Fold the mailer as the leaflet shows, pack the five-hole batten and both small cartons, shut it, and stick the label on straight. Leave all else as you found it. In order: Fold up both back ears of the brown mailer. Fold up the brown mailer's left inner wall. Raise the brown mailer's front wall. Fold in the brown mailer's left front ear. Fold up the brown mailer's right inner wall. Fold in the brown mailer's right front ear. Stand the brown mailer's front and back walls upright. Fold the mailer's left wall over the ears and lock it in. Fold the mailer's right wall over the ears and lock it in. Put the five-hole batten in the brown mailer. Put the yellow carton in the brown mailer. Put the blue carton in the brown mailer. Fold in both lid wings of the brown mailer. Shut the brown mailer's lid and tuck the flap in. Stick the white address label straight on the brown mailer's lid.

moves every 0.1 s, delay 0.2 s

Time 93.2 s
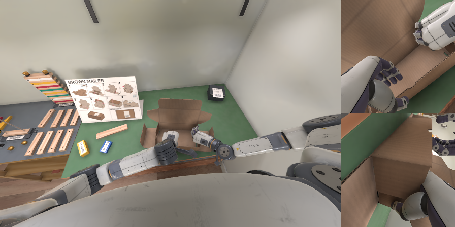C554 R541663332502550586400499503000t515540623i521551626m504551625r488551621l472549609e622578288 L503650307501600501480501402035t515479624i521428625m504428626r487428622l473426609e419624263 E491554

L466495508503527498500
L466496509502527498500
Rr501495498 L467496508502527498500
L467498509502527498500
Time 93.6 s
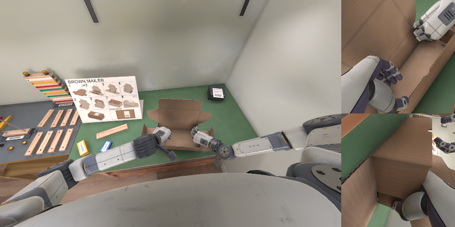C554 R541663332502550586400499503000t515540623i521551626m504551625r488551621l472549609e622578288 L491646310503600504450505414035t515479624i521428625m504428626r487428622l473426609e398613264 E491554

L469500510502527498500
L470501512501527497500
L470502513501527497500
L470503513501526497500
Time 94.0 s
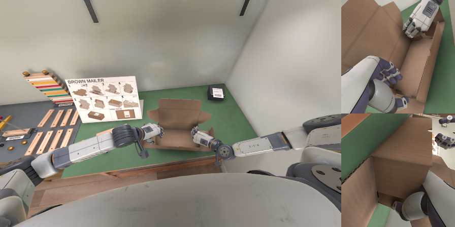C554 R541663332502550586400499503000t515540623i521551626m504551625r488551621l472549609e622578288 L478645313507600506422509438035t515479624i521428625m504428626r487428622l473426609e380597263 E491554

L471503513501526497500
L471503513500527497500
L472502513500527497500
L477501511501524497500
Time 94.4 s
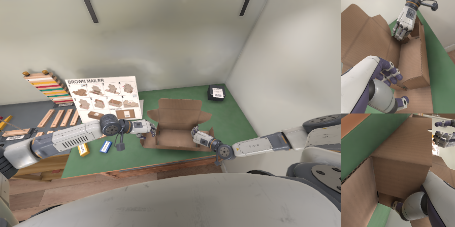C554 R541663332502550586400499503000t515540623i521551626m504551625r488551621l472549609e622578288 L467646318512599504406513469035t515479624i521428625m504428626r487428622l473426609e373582265 E491554

L484501507501518497500
L491501504500511499500
L496501503500505500500
L499501502500502500500
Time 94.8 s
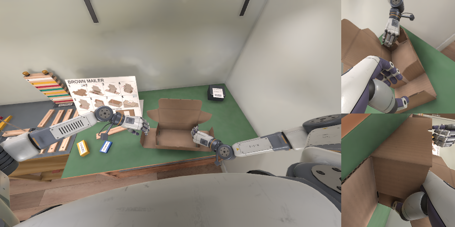C554 R541663332502550586400499503000t515540623i521551626m504551625r488551621l472549609e622578288 L457646321517598500402517500035t515479624i521428625m504428626r487428622l473426609e373582266 E491554

Rt508539476i497469482r500496498
hold
hold
L501504501
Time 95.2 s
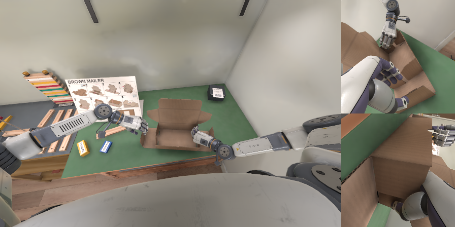C554 R541663332502550586400499503000t515540623i521551626m504551625r488551621l472549609e622578288 L456646322518598500402518504035t515479624i521428625m504428626r487428622l473426609e374582267 E491554

L500510503
L500517504500501500500
L500521504500502500500
L500520503
L500515502
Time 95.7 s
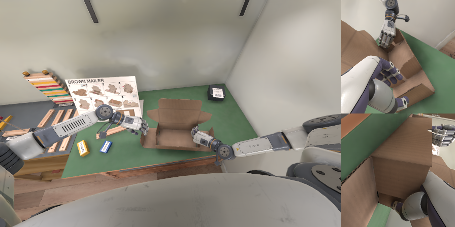C554 R541663332502550586400499503000t515540623i521551626m504551625r488551621l472549609e622578288 L456651323518598499402518505035t515479624i521428625m504428626r487428622l473426609e376585268 E491554

hold
L501503501
hold
hold
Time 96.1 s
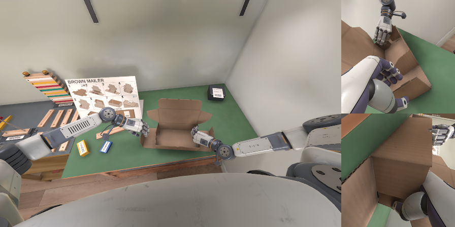C554 R541663332502550586400499503000t515540623i521551626m504551625r488551621l472549609e622578288 L456656323518598499402518506035t515479624i521428625m504428626r487428622l473426609e377587268 E491554

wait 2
L500502501t500495500i500505500m500505500r500505500l500504500
L500504501
L501507501t500495500i500505500m500505500r500505500l500504500
L501509501t500495500i500505500m500506500r500505500l500505500
L501510501t500496500i500505500m500505500r500505500l500505500e503501503
